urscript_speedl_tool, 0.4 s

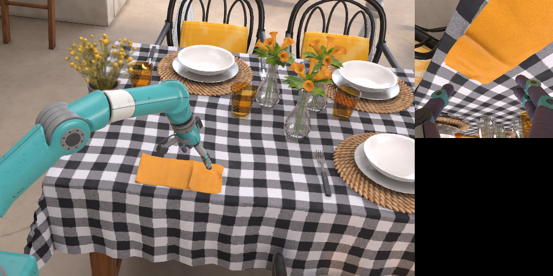R 32 788 982, 31 93 21, -61 2 79, 80, tips 0 -47 122, 10 47 123, -10 47 123. Camera 1628, 4 59 80, 100 -7 0

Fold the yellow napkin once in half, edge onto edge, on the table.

speedl(in_tool([0.055, 0.028, -0.142, -0.10, 0.40, -0.55]), a=5)
rq_move(61)
set_thumb([0.000, 0.000, 0.000])
set_index([0.000, 0.000, 0.000])
set_middle([0.000, 0.000, 0.000])
